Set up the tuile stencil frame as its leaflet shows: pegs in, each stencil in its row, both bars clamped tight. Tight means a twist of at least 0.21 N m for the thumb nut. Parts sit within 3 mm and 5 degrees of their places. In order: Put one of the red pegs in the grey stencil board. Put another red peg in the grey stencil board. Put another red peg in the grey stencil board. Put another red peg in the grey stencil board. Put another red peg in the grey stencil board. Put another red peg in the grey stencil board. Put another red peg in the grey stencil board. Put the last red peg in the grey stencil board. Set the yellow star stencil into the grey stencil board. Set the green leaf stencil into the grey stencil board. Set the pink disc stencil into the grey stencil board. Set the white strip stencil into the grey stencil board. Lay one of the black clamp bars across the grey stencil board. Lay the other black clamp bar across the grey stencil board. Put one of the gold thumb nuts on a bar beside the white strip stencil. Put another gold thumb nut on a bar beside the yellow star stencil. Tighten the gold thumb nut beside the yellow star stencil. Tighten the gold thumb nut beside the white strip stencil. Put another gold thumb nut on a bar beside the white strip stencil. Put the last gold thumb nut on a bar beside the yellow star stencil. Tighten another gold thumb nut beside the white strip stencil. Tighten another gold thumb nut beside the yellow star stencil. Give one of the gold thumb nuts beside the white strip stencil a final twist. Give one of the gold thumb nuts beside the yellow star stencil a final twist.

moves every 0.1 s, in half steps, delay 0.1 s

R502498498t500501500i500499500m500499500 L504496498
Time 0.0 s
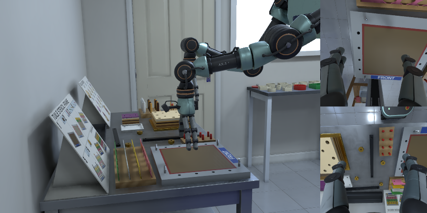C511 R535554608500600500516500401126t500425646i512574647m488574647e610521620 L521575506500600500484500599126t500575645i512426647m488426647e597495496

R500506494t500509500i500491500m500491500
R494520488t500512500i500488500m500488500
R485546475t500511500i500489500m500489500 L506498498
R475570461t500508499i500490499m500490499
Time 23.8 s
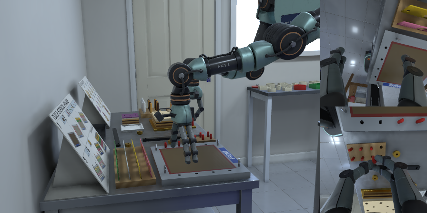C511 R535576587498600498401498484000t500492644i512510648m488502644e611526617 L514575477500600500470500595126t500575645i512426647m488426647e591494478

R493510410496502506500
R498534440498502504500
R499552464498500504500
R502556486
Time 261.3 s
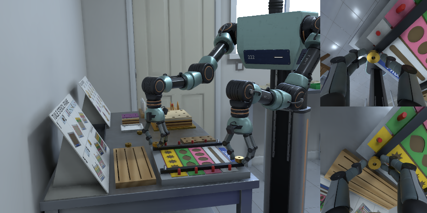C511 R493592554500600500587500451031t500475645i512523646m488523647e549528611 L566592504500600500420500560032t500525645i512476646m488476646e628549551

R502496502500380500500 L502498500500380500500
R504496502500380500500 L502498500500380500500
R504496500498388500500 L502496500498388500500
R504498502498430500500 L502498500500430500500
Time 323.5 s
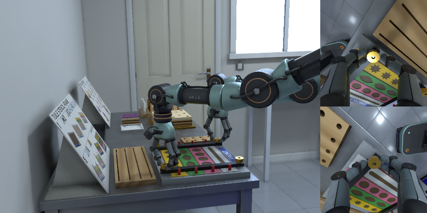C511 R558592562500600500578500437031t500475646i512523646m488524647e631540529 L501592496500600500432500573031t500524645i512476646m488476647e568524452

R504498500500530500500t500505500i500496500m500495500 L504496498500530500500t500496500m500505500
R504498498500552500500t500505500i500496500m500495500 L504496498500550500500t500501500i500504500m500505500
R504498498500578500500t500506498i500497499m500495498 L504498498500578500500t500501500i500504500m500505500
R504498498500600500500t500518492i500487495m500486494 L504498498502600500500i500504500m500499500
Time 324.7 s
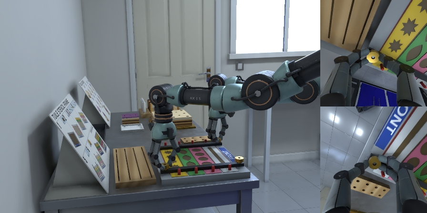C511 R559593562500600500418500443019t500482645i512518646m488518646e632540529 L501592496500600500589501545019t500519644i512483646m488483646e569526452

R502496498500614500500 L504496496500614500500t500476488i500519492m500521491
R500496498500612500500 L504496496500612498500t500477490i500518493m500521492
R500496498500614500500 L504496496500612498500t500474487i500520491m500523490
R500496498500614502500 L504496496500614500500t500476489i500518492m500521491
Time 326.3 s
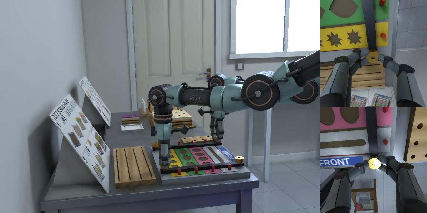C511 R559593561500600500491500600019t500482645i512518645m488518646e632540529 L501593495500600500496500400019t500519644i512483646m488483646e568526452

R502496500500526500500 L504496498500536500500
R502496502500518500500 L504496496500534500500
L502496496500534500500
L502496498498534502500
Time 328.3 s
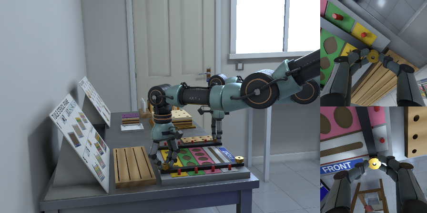C511 R559593561500600500504500600019t500482645i512517645m488518646e632540529 L501593495500600500420500440019t500519644i512483646m488483646e568525452

L504496498500536500500
L504496498498536500500
L504496498498534502500
L504496498500522502500
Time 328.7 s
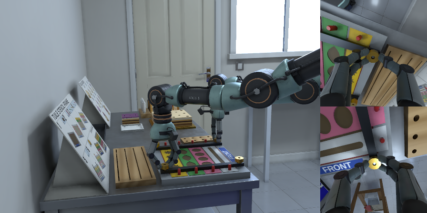C511 R559593561500600500504500600019t500482645i512517645m488518646e632540529 L501593495500600500408500461019t500519644i512482646m488483646e568524452

hold
R502498498500500500500 L504496498500500500500
hold
hold
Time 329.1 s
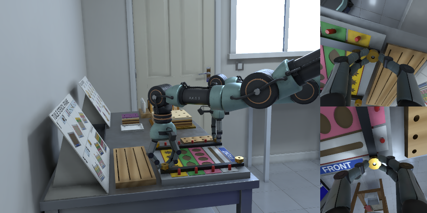C511 R559593561500600500504500600019t500482645i512517645m488518646e632540528 L501593495500600500406500466019t500519644i512482646m488483646e568525452

hold
hold
Rm500475488 L504496498500526500500
L504496498500548500500
L504496498500540502500
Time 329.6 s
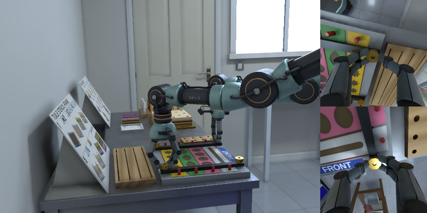C511 R559593561500600500504500600019t500482645i512517645m488518646e632540528 L501593496500600500403500476019t500519644i512482646m488484646e568524452

hold
Li500525489m500524489
hold
L504496496500504500500
L504496496500520500500
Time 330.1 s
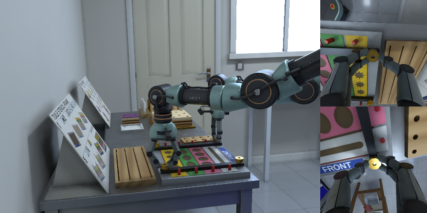C511 R559593561500600500504500600019t500482645i512517645m488518646e632540528 L501593496499600500401499487019t500519644i512481646m488484646e568525452

L504496496500534500500
L504496494498526500500
Li500527487m500520490
hold
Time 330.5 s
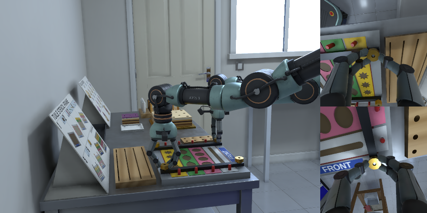C511 R559593561500600500504500600019t500482645i512517645m488518646e632540528 L501593496500600500400500503018t500519644i512481646m488487645e568524452

L504496492500502500500
hold
hold
L504496492500518500500
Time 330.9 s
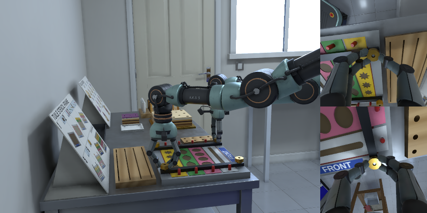C511 R559593561500600500504500600019t500482645i512517645m488518646e632540528 L501593496500600500400500504018t500519644i512481646m488487645e568524452

L504496492500532500500
L502496490500526500500
L502496490i500528487m500517491
hold
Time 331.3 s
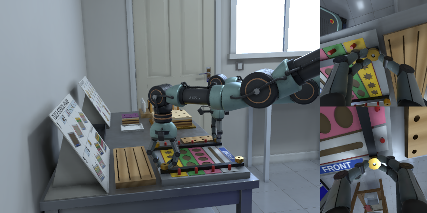C511 R559593561500600500504500600019t500482645i512517645m488518646e632540528 L501593497500600501402500518018t500519644i512480646m488488645e568524452

hold
L502496490498520500500
L502496490498534500500
L502496488500528502500
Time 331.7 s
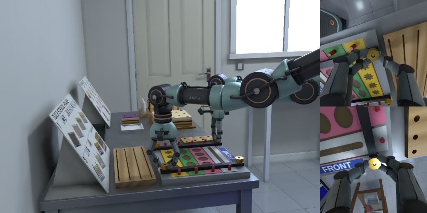C511 R559593561500600500504500600019t500482645i512517645m488518646e632540528 L501593497500600501403500523018t500519644i512480646m488488645e568524453

L500496486500512502500i500529486m500513494
hold
Lm500511495
L504496496500500500500
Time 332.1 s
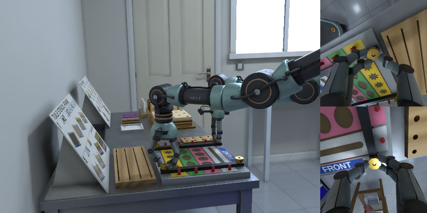C511 R559593561500600500503500600019t500482645i512517645m488518646e632540528 L501593497500600501407500536015t500518644i512480646m488491644e568525453

hold
hold
Li500530486m500508497
L504496498500500500500
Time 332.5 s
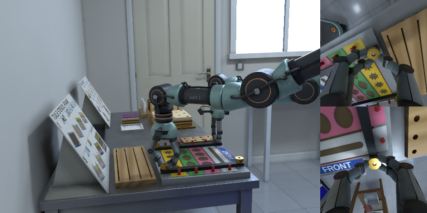C511 R559593561500600500504500600019t500482645i512517645m488518646e632540528 L502593497500600501407500536015t500518644i512480646m488493643e568524453

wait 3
Lt500473486i500529486m500507497
Lt500486495i500515495m500503499
Lt500501500i500500501m500499500
Lt500502500i500499500m500498500
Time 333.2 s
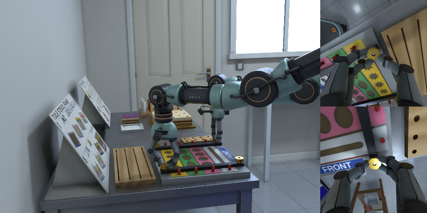C511 R559593561500600500504500600019t500482645i512517645m488518646e632540528 L502593497500600501407500536016t500519644i512479647m488492644e568524453

Lt500503500i500498500m500497500
Lt500503500i500497500m500496500
Lt500505500i500495499m500488501
Li500496500m500484502
Lt500502501i500499500m500488502
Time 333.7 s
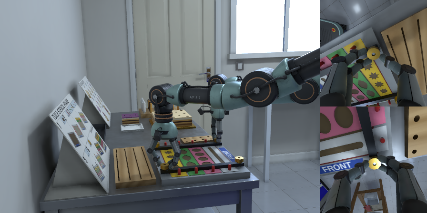C511 R559593561500600500504500600019t500482645i512517646m488518646e632540528 L502593497500600501407500536025t500523645i512476647m488487644e568524453

Lt500501501
hold
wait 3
L504498496
L504498496498498502500
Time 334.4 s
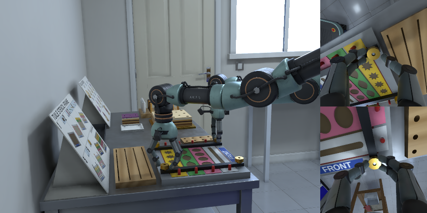C511 R559593561500600500504500600019t500482645i512517646m488518646e632540529 L502593497500600501407500536034t500526645i512475647m488476646e568524453

hold
hold
hold
L500498490502460500500
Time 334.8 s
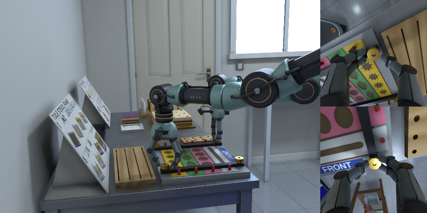C511 R559593561500600500504500600019t500482645i512517646m488518646e632540529 L502593497499600500406499535034t500526645i512475647m488476646e568524453

L498496486502420500500
L498496488500402500500
L500496494500400500500
L502496496500400500500
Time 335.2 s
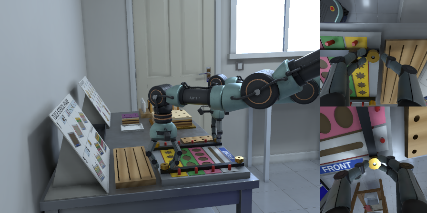C511 R559593561500600500504500600019t500482645i512517646m488518646e632540529 L501593495499600500402499482034t500526645i512475647m488476646e568525452

L504496496500398500500
L506496496500398500500
L506496496500406500500
L504498498500440500500
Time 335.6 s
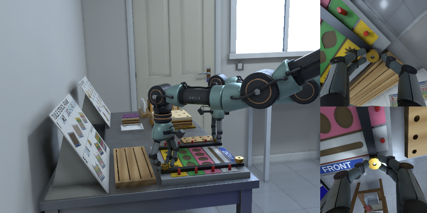C511 R559593561500600500504500600019t500482645i512517646m488518646e632540529 L501592495500600500438500422034t500526645i512475647m488476646e568525452

L504498498500476500500
hold
hold
Lt500498500i500503500m500502500
